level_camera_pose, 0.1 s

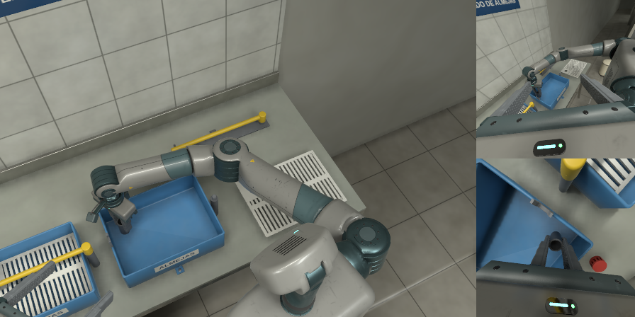R -325 1394 666, 0 100 0, -81 0 59, 30. L -292 946 323, 41 44 80, 90 -4 -44, 128. Base. Camera 1454, 2 84 55, 100 -2 0
R419849417500600500419500559030 L427736331541544580590496456128 B500500500

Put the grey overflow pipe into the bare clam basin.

R419849417500600500472500596000 L427736331541544580590497456128
